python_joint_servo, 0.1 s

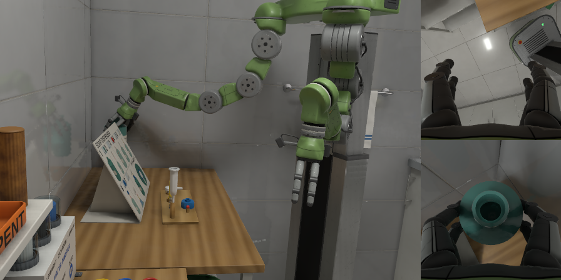R joints 40 20 31 54 150 84 -104, 565 -642 983, 36 -44 -82, -77 -64 0, 88, tips 19 -52 147, 18 52 147, -18 51 147, -18 -52 147. L joints 35 -42 63 98 116 156 127, 318 350 987, 8 1 -100, -67 -74 -6, 126, tips 18 74 147, 18 -74 147, -18 -74 147, -18 74 147. Torso joints 800. Base. Camera 991 1092 1308, -46 -87 -20, -89 46 5
right.servo_j([0.703, 0.343, 0.546, 0.937, 2.615, 1.459, -1.808])
right.gripper.move(0.088)
right.move_thumb(0.019, -0.052, 0.147)
right.move_index(0.018, 0.052, 0.147)
right.move_middle(-0.018, 0.051, 0.147)
right.move_ring(-0.018, -0.052, 0.147)
left.servo_j([0.617, -0.738, 1.107, 1.718, 2.028, 2.716, 2.221])
left.gripper.move(0.126)
left.move_thumb(0.018, 0.074, 0.147)
left.move_index(0.018, -0.074, 0.147)
left.move_middle(-0.018, -0.074, 0.147)
left.move_ring(-0.018, 0.074, 0.147)
torso.move(0.800)
base.move(0.000, 0.000, 0.000)

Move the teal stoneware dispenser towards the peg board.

right.servo_j([0.708, 0.353, 0.661, 0.963, 2.556, 1.650, -1.921])
right.gripper.move(0.074)
right.move_thumb(0.018, -0.026, 0.145)
right.move_index(0.018, 0.006, 0.138)
right.move_middle(-0.018, 0.006, 0.138)
right.move_ring(-0.018, -0.006, 0.138)
left.servo_j([0.617, -0.737, 1.105, 1.718, 2.030, 2.714, 2.222])
